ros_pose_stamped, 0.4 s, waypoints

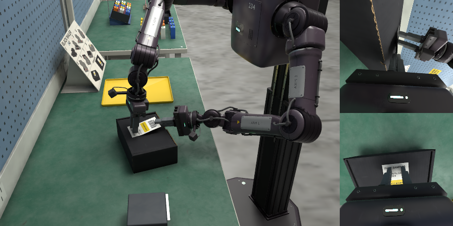R 562 -16 96, 13 -1 -99, -1 -100 0, 26. L 469 -8 100, 85 -49 -18, 21 0 98, 0. Base. Camera 792 1043 806, -28 -81 -52, -94 34 -1
right_pose: {position: {x: 0.5624, y: -0.0161, z: 0.0957}, orientation: {x: 0.998, y: -0.004, z: 0.066, w: 0.002}}
right_gripper: {position: 0.0260}
left_pose: {position: {x: 0.4695, y: -0.0082, z: 0.1005}, orientation: {x: 0.646, y: 0.417, z: 0.290, w: 0.570}}
left_gripper: {position: 0.0003}
base: {forward: 0.0000, left: 0.0000, turn_left: 0.000}

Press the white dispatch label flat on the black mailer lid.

right_pose: {position: {x: 0.5621, y: -0.0165, z: 0.0873}, orientation: {x: 0.998, y: -0.004, z: 0.067, w: 0.001}}
left_pose: {position: {x: 0.4694, y: -0.0088, z: 0.1003}, orientation: {x: 0.647, y: 0.417, z: 0.290, w: 0.569}}
left_gripper: {position: 0.0093}
